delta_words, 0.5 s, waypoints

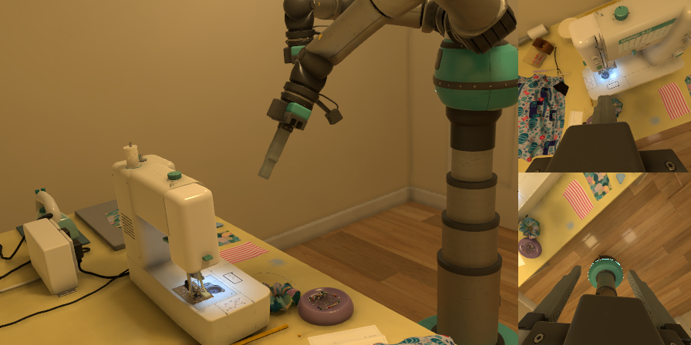R 90 245 1310, 0 100 0, 19 0 98, 80. L -16 308 979, -49 84 -24, -33 8 94, 0. Camera 590, -3 30 95, 100 9 0

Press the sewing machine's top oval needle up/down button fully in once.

R right 0 tipaway 0 L left 58 down 43 near 28 tipnear 3 ccw 12 tipleft 14
